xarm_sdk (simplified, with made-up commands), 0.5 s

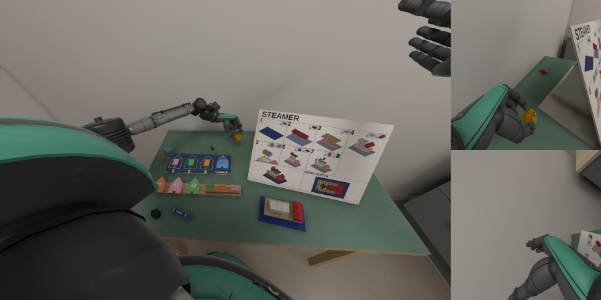R 553 -36 534, 58 80 15, 80 -53 -27, 96, tips 15 -12 123, 21 106 124, 4 106 125, -13 107 122, -28 104 102. L 560 314 103, -9 -55 -83, -98 21 -3, 14, tips 15 -26 124, 16 -67 126, 7 -45 63, -10 -42 56, -22 -41 51. Base. Head 34 44. Camera 97 46 578, 55 40 -73, 56 -83 -4
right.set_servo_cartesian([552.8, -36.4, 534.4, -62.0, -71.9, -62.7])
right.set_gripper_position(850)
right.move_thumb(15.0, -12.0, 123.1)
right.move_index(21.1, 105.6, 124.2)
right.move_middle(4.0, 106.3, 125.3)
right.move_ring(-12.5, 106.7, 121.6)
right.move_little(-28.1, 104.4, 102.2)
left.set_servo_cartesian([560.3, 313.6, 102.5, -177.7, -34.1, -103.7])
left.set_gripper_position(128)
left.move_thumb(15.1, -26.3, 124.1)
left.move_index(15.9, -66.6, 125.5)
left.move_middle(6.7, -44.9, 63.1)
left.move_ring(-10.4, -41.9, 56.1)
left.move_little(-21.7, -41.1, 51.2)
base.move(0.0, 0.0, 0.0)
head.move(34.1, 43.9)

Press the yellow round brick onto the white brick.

right.set_servo_cartesian([553.1, -36.8, 534.1, -62.1, -71.8, -62.6])
left.set_servo_cartesian([457.6, 273.5, 146.8, -177.9, -35.7, -123.3])
left.set_gripper_position(3)
left.move_thumb(17.1, -48.2, 117.8)
left.move_index(19.2, -43.8, 118.1)
left.move_middle(6.7, -45.0, 63.1)
left.move_ring(-10.6, -42.1, 55.7)
left.move_little(-21.1, -40.7, 51.3)
base.move(-0.1, 0.0, 0.0)
